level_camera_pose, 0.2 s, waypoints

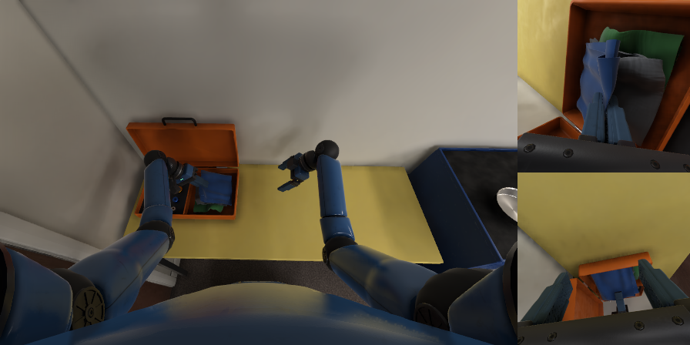R 94 736 446, -58 81 4, -7 0 -100, 91. L -235 803 452, 61 79 0, -79 61 0, 7. Base. Head 0 57. Camera 887, 0 84 54, 100 0 0
R524684361442581504493500400091 L441701363561579500421561500007 B500500500 E500500

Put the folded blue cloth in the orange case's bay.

L439702363565576500424565500006
